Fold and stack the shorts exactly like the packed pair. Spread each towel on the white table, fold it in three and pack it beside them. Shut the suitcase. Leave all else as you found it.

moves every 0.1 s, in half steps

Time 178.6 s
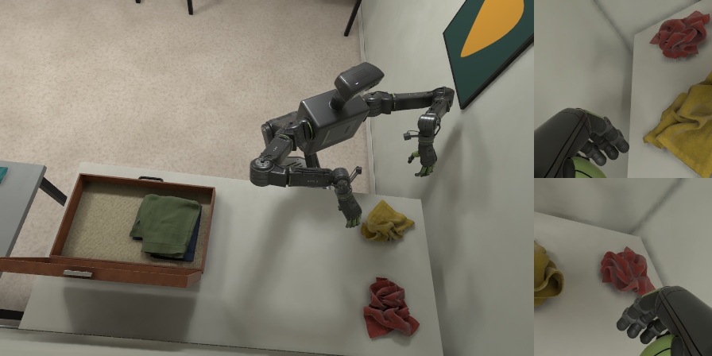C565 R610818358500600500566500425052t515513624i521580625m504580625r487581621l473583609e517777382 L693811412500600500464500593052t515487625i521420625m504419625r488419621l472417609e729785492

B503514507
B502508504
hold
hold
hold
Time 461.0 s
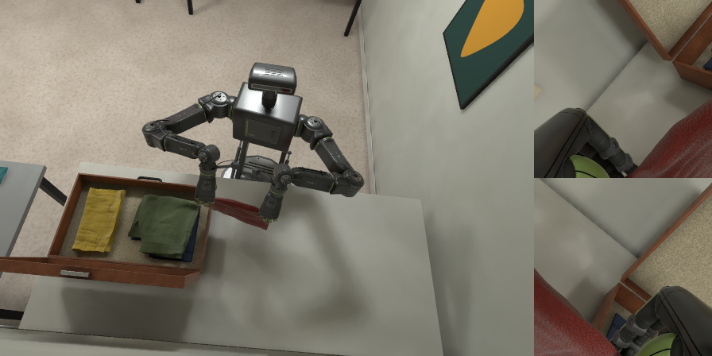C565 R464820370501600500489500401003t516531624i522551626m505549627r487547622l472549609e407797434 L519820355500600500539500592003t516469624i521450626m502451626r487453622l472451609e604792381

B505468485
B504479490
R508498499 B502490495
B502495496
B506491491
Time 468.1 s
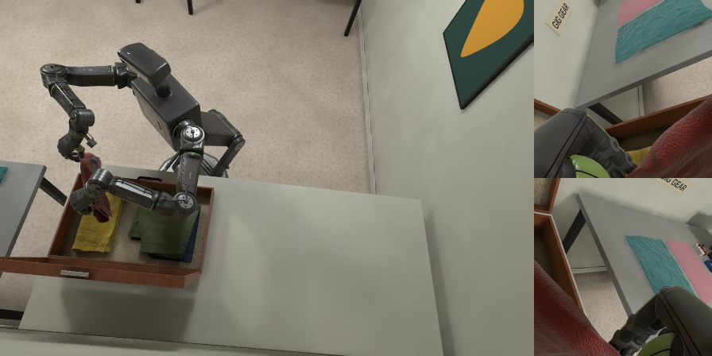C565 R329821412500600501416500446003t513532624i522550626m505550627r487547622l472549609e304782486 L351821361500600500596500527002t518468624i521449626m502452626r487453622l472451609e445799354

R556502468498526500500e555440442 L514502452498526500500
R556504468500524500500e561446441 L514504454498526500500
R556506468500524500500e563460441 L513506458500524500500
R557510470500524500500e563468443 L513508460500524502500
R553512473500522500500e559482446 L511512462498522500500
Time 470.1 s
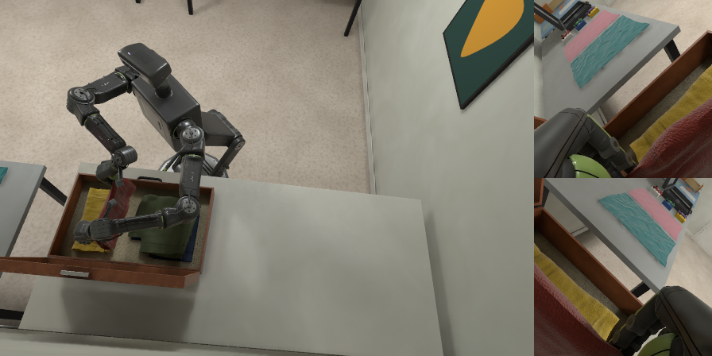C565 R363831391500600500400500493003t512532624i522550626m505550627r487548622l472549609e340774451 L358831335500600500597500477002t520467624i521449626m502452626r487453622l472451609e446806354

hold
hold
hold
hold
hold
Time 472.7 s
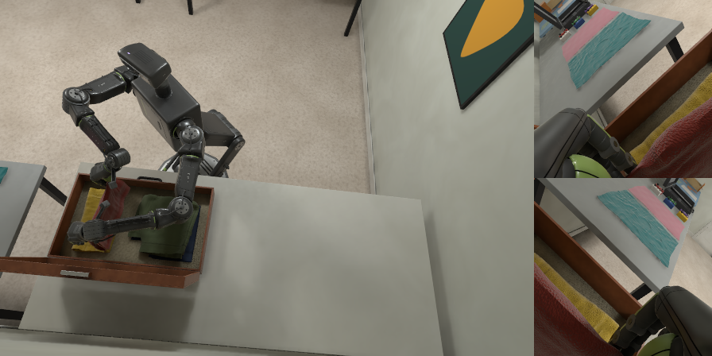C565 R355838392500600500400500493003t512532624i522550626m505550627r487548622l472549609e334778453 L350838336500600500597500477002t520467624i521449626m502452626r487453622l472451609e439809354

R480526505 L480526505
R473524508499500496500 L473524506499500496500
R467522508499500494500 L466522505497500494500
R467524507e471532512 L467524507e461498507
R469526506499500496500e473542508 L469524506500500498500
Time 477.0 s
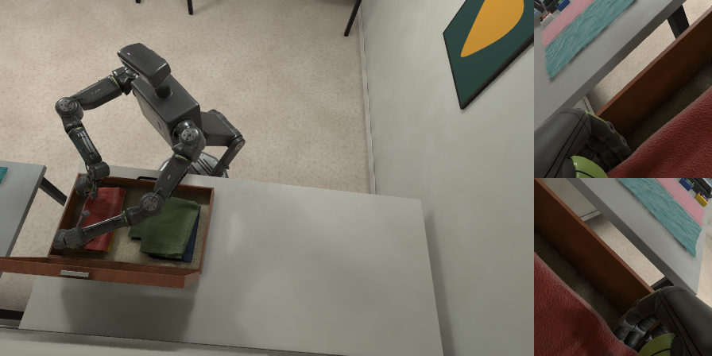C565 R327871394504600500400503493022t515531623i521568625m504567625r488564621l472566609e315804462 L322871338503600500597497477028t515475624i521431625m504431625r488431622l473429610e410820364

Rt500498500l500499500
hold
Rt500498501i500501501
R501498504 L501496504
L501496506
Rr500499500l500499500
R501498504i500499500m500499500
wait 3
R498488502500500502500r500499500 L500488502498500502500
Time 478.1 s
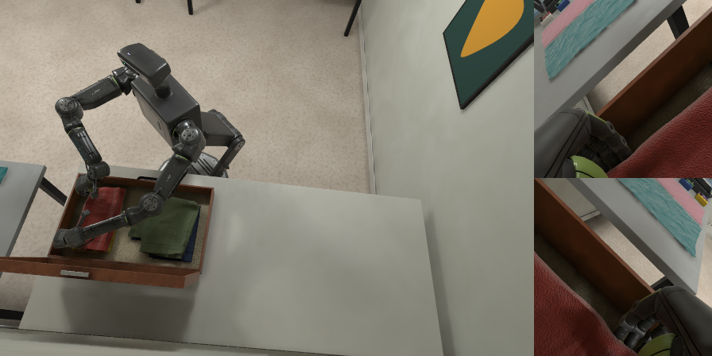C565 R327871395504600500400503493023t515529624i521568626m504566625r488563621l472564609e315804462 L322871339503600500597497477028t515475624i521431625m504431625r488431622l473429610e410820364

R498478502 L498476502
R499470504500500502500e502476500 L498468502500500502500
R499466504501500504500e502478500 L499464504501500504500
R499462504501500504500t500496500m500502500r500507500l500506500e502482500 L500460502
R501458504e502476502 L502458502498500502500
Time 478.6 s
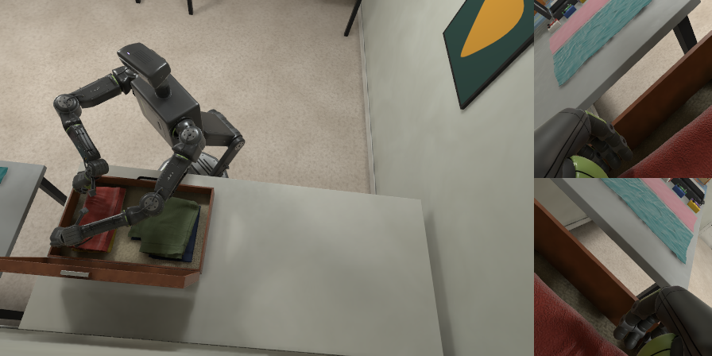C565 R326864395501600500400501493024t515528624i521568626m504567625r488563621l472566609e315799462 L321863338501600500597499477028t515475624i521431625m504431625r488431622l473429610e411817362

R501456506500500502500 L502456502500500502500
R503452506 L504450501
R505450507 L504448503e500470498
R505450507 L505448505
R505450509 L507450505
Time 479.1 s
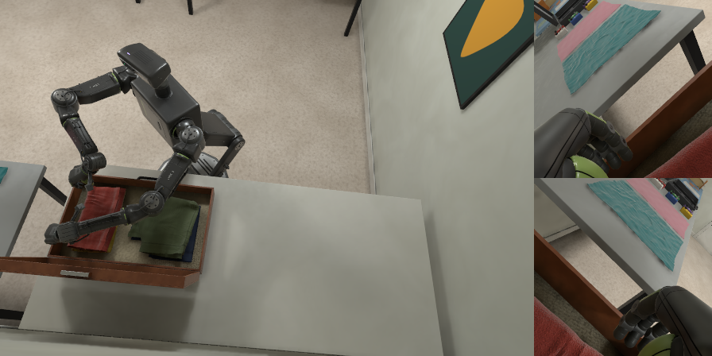C565 R327851396500600500400500493028t515525624i521568626m504568625r488569621l472570609e315792463 L322851338500600500597500477028t515475624i521431625m504431625r488431622l473429610e412811361

R507452509500498500500 L509452505500498500500
R505452509500496500500 L511452505500496500500
R505454509500494500500 L515454506500492500500
R504458512500492500500 L515456506500492500500
R504462512500492500500e500464516 L517460506500492500500
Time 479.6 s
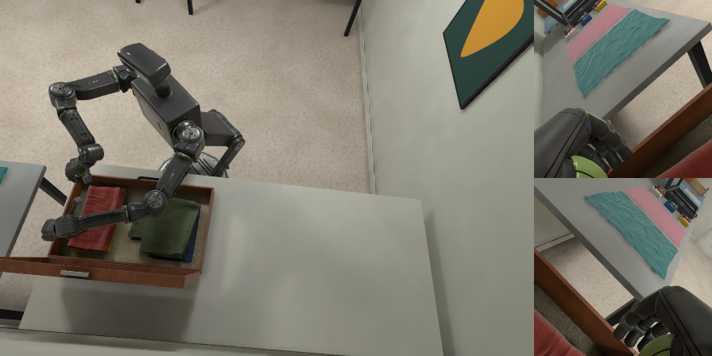C565 R328839398500600500401500489028t515525624i521568626m504568625r488569621l472570609e315786466 L325839339500600500598500482028t515475624i521431625m504431625r488431622l473429610e416806359

R499466510500494500500e504456516 L519466506500494498500
R501468510500494500500e502466516 L519468506500494498500
R501472510500494500500 L517472506500494500500
R501478508500496500500 L513478506
R501486506 L508484503500498500500
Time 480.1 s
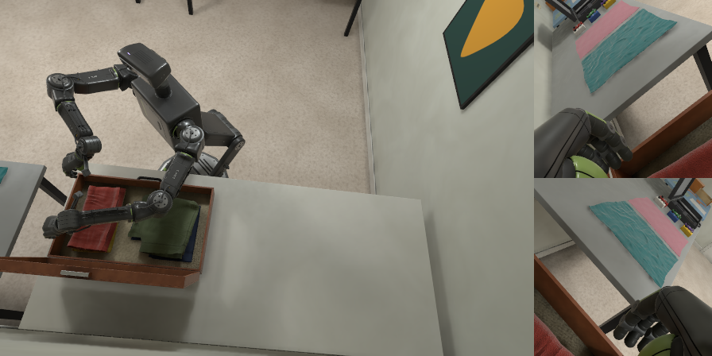C565 R329831400499600500401499483028t515525624i521568626m504568625r488569621l472570609e315778470 L329831340500600500599500487028t515475624i521431625m504431625r488431622l473429610e421803358

hold
hold
hold
R501494504 L501494504
R501482504e498486500 L501482504e500482500
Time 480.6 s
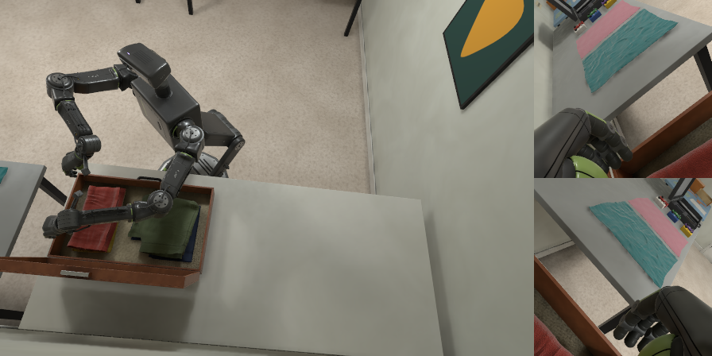C565 R329830400500600500401500483028t515525624i521568626m504568625r488569621l472570609e315777470 L330830340500600500599500488028t515475624i521431625m504431625r488431622l473429610e421802358

R498466502e498468500 L501466504e500464500
R498452502e500456500 L501452504e498454500
R501446504e502454502 L501446504e494452503
R501450504e500458500 L501448504e494458503
R501454504e500460500 L501452504e496460501
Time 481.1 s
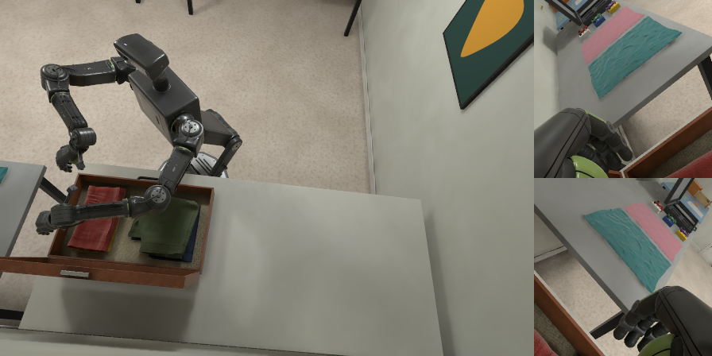C565 R329817400500600500401500483028t515525624i521568626m504568625r488569621l472570609e315766470 L330817340500600500599500488028t515475624i521431625m504431625r488431622l473429610e421791358

R500458502e500460500 L501456504e496460501
R500460502e500462498 L500460502e496460501
R500462502e498462498 L501462504e498462500
R501470504e498466498 L501470504e500464500
R501486504e498484498 L501484504
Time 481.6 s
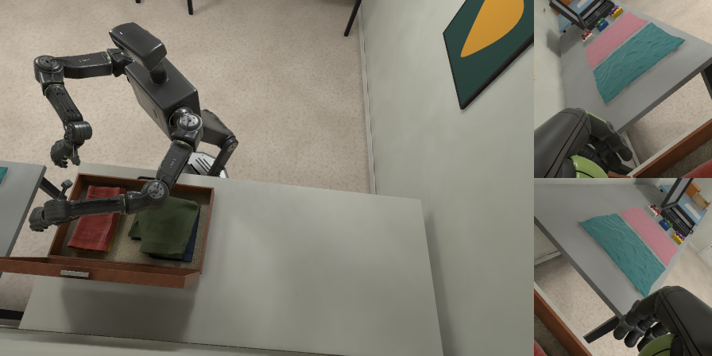C565 R329808400499600500401499483028t515525624i521568626m504568625r488569621l472570609e315755470 L330808340500600500599500488028t515475624i521431625m504431625r488431622l473429610e422780358

R501496504e500498498
hold
hold
hold
R489494512500496500500 L514480500498490502500t500505500i500495500m500495500r500495500l500495500
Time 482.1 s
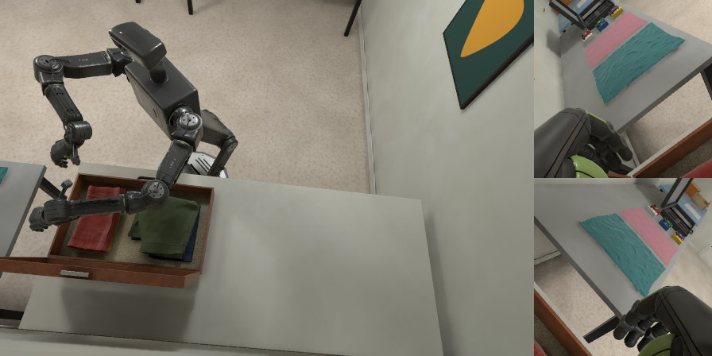C565 R328808400499600500401500483028t515525624i521568626m504568625r488569621l472570609e315755470 L330808340500600500599500489029t515475624i521431625m504431625r488431622l473429610e422779358

R479492521500492498500 L527466494499482504500t500507500i500494500m500493500r500493500l500493500
R473490528500490498500 L533456493499478506500
R472492530500488500500 L535454493499476508500m500498500
R470492530498488500500 L537452491499472508500
R470492530498490500500 L539450489499472506500
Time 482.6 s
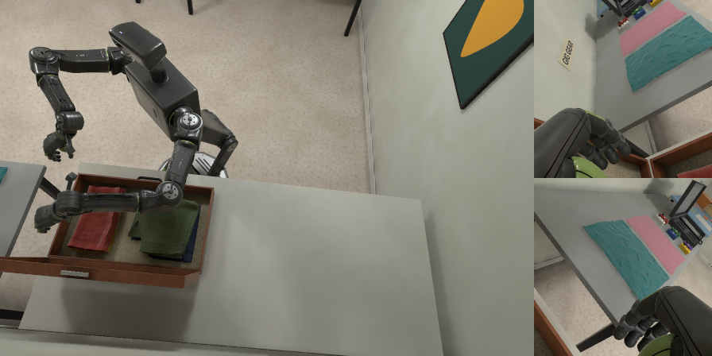C565 R321806407500600500404500473028t515525624i521568626m504568625r488569621l472570609e309755480 L339796336493600498599507512041t515481624i521425625m504425625r488424622l473422610e434776355

R470492534500488500500 L541448486499472506500
R471492538500486500500 L542446484499470508500
R471494540500486500500e479500553 L542444484499468508500
R471494542500488500500 L544442484497466506500
R474496544500486500500 L546436482497464504500
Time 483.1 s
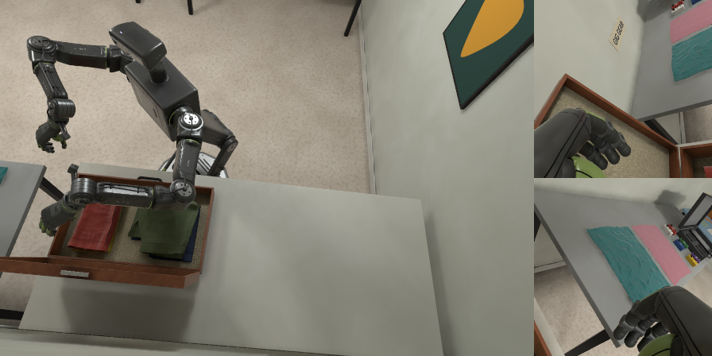C565 R313805417500600500408500461028t515525624i521568626m504568625r488569621l472570609e302755494 L351782331487599493590514541041t515482624i521425625m504425625r488424622l473422610e445772355

R476498546500486500500 L546432482497464504500
R478498549500486500500 L546426480497464504500
R481498551500484498500 L545424478497464504500e511462509
R481498553500484498500 L545426476494464503500
R481498553500486500500 L545430474494464503500
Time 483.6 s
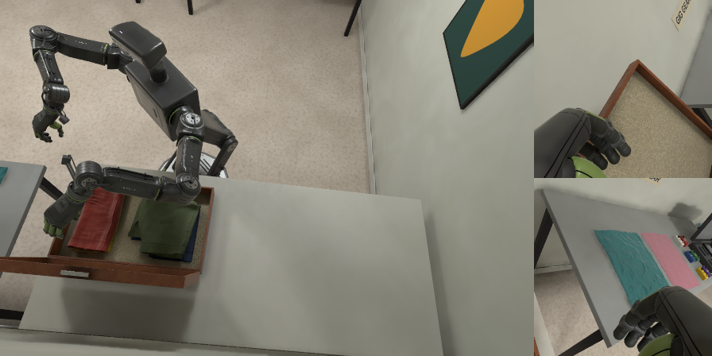C565 R307805430501600499414500448028t515525624i521568626m504568625r488569621l472570609e298759512 L363762324486598485570520568041t515482624i521425625m504425625r488424622l473422610e450763357

R483498553500486500500 L539440473497464504500
R485498552500486500500 L536452469497464504500
R485498552502486500500 L532468465499466504500
R487498550502486500500e507512564 L527480462501466504500
R488498548500486500500e511512563 L523488459503468506500
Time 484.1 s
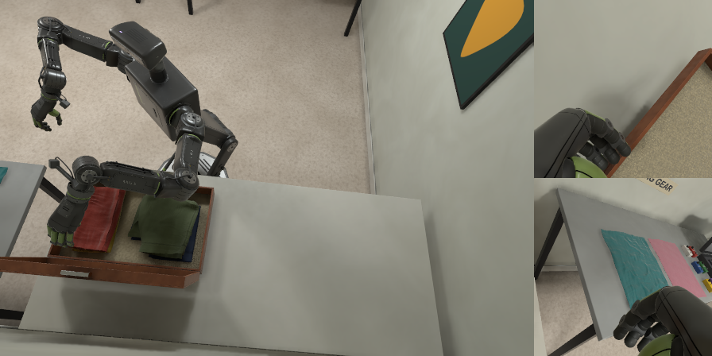C565 R303805443500600500422500437028t515525624i521568626m504568625r488569621l472570609e298763530 L372753313488597480543523587041t515482624i521425625m504425625r488424622l473422610e449757358

R488500546500486500500 L520492455505470505500
R488502544500486500500 L517492449507470507500
R490504544500486500500 L513494446507472507500
R491506540500486500500 L511496446505474505500
R493506537500488500500 L509496448505474505500e469482508
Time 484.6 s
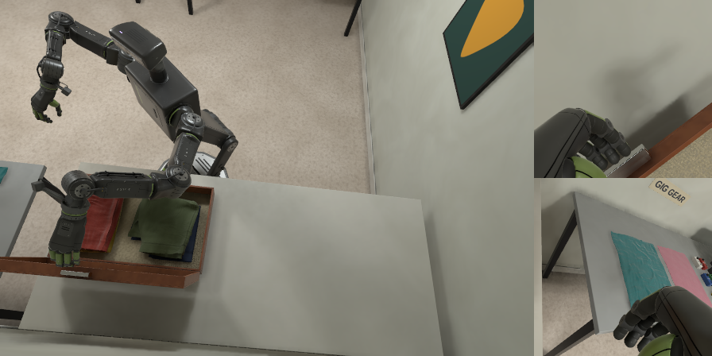C565 R300807454500600500431500427028t515525624i521568626m504568625r488569621l472570609e301769546 L376752299487598483517519597041t515482624i521425625m504425625r488424622l473422610e442755359

R493504535500490500500 L507496451505476505500
R494504531500490498500 L506496455503480506500
R497504521 L504498473501488504500
R501500508500498500500
hold
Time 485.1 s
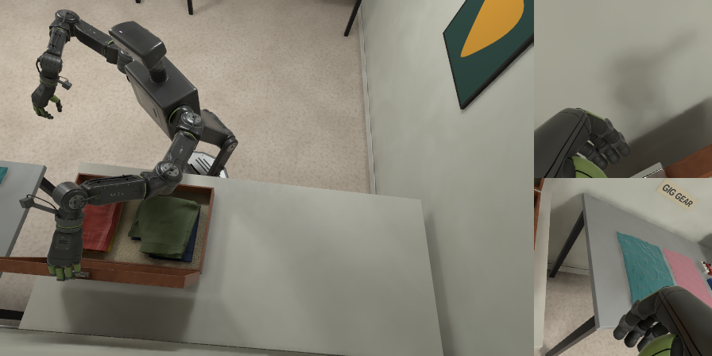C565 R298808460501600500436500424028t515525624i521568626m504568625r488569621l472570609e305773554 L376751291486598483504517598041t515482624i521425625m504425625r488424622l473422610e436752361

R502496500
hold
hold
L502500502
hold
hold
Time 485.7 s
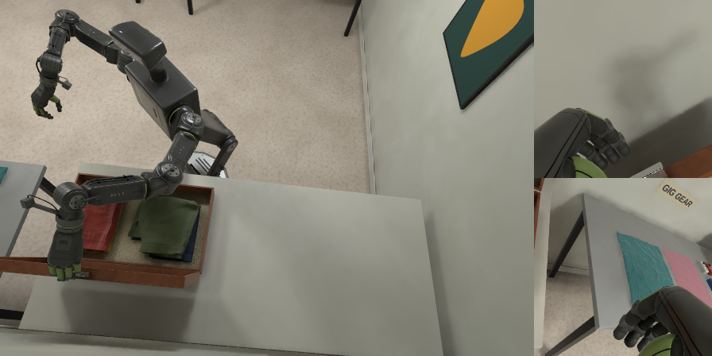C565 R298808460501600500435500424028t515525624i521568626m504568625r488569621l472570609e305772554 L377751291486598483504518598041t515482624i521425625m504425625r488424622l473422610e436752361

hold
L503506496504500499500t500496499i500501500r500502500l500502500
L503516490506500499500t501491499i500503500m500502500
L498524486508502499500t500496500i500501500m500501500
L498528488508502499500t500493499i500503500m500502500
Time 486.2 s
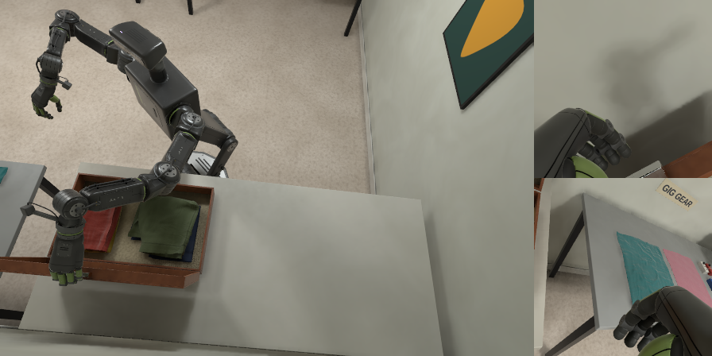C565 R298808459501600500435500424028t515525624i521568626m504568625r488569621l472570609e304772554 L377756288486598488505512599034t515476624i521427625m504426625r488426622l472424610e434752361

L501528490508500499500t499504500i500500501m500501500
L503528494506500499500i500499500
L502526498504500501500t500505501i500499500
L502522500504500501500
L502514500
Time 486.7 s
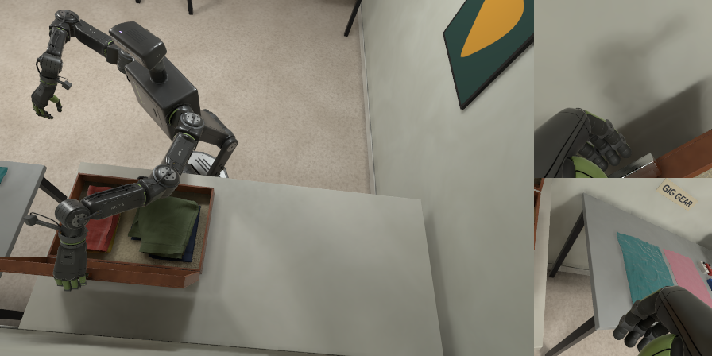C565 R298808459501600500435500424028t515525624i521568626m504568625r488569621l472570609e305772554 L377763287486599494505507600037t515479624i521427625m504427625r488426622l472424610e433756360

hold
hold
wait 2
Lt500495500i500505500m500504500r500506500l500503500
hold
Lt500495500i500505500m500504500r500506500l500503500
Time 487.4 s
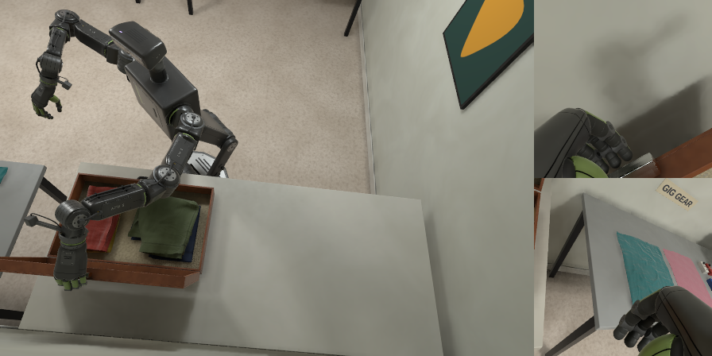C565 R298808459501600500435500424028t515525624i521568626m504568625r488569621l472570609e305772554 L376764286486599494505507600029t515475624i521431625m504431625r488431622l472426610e433756360

Lt500496500i500505500m500504500r500506500l500504500
Lt500496500i500505500m500504500r500506500l500504500
Lt500496500i500505500m500504500r500506500l500505500
Lt500496500i500505500m500504500r500506500l500505500
Lt500496500i500505500m500504500r500506500l500506500
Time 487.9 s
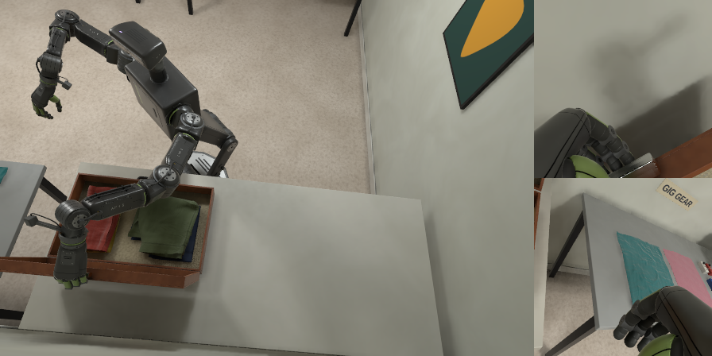C565 R298808459501600500435500424028t515525624i521568626m504568625r488569621l472570609e304772554 L376764286486599494505507600016t515469624i521439626m504437625r488440622l472434610e433756360

Lt500496500i500505500m500504500r500501499l500506500
Lt500496500i500506500m500504500l500506500
Lt500495500i500500499m500505500r500500499l500506500
Lt499500500i500500499m500505500l500502499
Lt500498499i500504499m500500499l501503499
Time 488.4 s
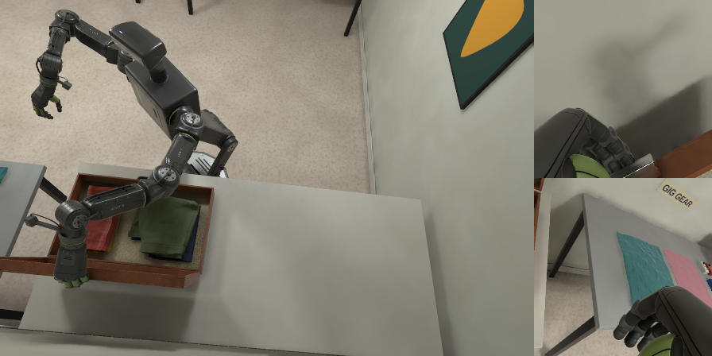C565 R298808459501600500435500424028t515525624i521568626m504568625r488569621l472570609e305772554 L376764286486599494505507600010t515467625i521441625m504442626r487440622l472439610e433756360

Lt501490497i500509499m500501499
Lt502482494i499511497m500503498r500502499l500501500
Lt502478492i499513495m500505498l500502500
hold
Ll501503499
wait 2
L504494514498498500500
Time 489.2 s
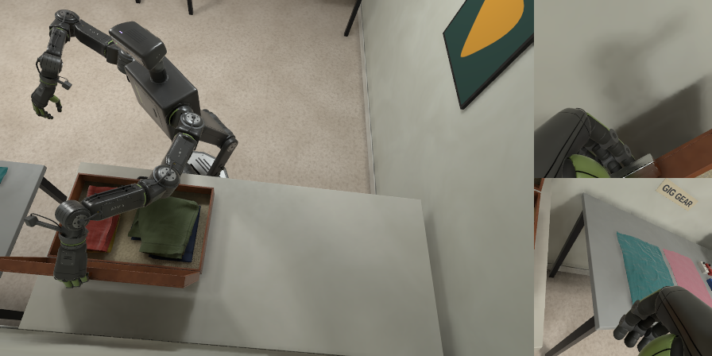C565 R298808459501600500435500424028t515525624i521568626m504568625r488569621l472570609e305772554 L376764287486599494505507600007t515465624i522443626m504442625r487441621l472440609e433756360

L503494524496498501500
L506492531496498501500
L507492535494500501500
L507492537492500501500
L508492541494500501500m501505498l500502500
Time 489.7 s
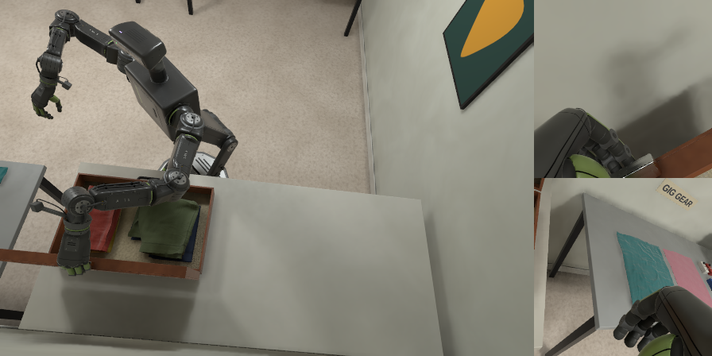C565 R298808459501600500435500424028t515525624i521568626m504568625r488569621l472570609e305772554 L377762295486598488505513599007t515465624i522443626m504442625r487441621l472440609e441759358

L506492544494498501500e530504500
L506494544492498501500e528502500
R502498502 L508494543492500501500
L508496541494500501500
L507496537494500501500
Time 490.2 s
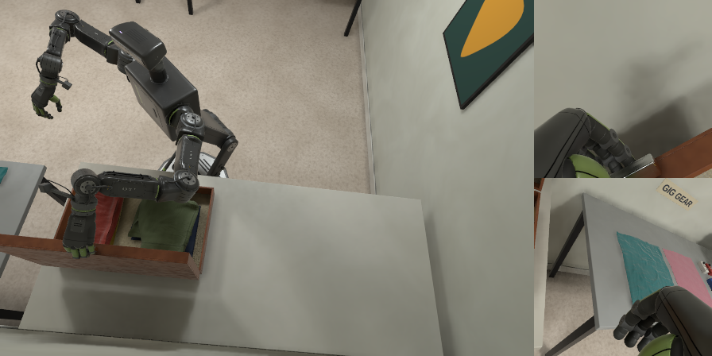C565 R298808460501600500435500424028t515525624i521568626m504568625r488569621l472570609e304773554 L378761306485597481505520598007t516465624i522443626m504442625r487441621l472440610e449760358

L507498535494500501500
L506498531496500501500
L505498524496500501500
L506500513
hold
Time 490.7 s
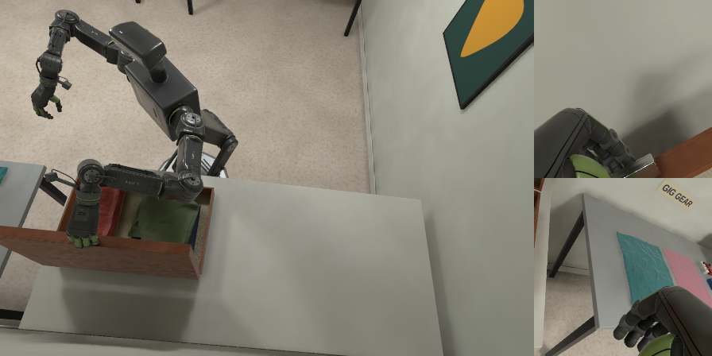C565 R298808460501600500435500424028t515525624i521568626m504568625r488569621l472570609e304773554 L379760312485596477505524597007t516465624i522443626m504442625r487441621l472440610e452761358

hold
Lm500504498l499503499
L504498501
L504500512498500500500
L505500522496500501500
L508500529496500501500
L507500533494500501500
